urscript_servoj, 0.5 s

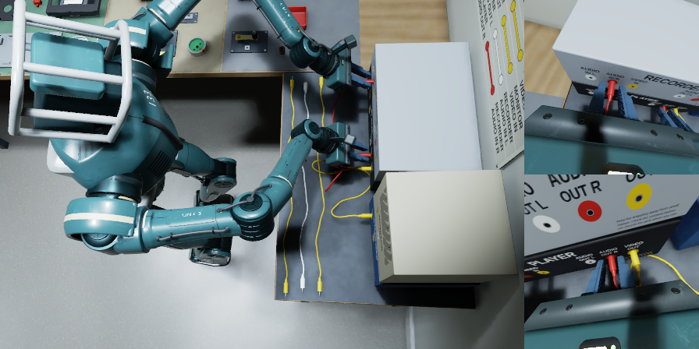R joints 89 -5 -120 68 -137 59 102, 622 58 51, 76 -1 -65, -2 -100 -1, 23. L joints 108 46 -125 102 41 -45 -95, 621 237 147, 77 -1 -63, -1 -100 1, 22. Torso joints 414. Base. Camera 482 -385 1239, -11 30 -95, 99 4 -10
servoj([1.5544, -0.0832, -2.0886, 1.1944, -2.3827, 1.0303, 1.7821]) # right
rq_move(203) # right
servoj([1.8879, 0.7988, -2.1870, 1.7820, 0.7195, -0.7780, -1.6517]) # left
rq_move(204) # left
set_torso([0.414])
set_base([0.000, 0.000, 0.0000])

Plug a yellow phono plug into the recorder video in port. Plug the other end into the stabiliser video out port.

servoj([1.6286, -0.0239, -2.0584, 1.4167, -2.3798, 1.1777, 1.8767]) # right
servoj([1.9674, 0.8884, -2.1843, 1.9479, 0.7305, -0.9004, -1.6284]) # left
set_base([0.000, 0.000, -0.0001])
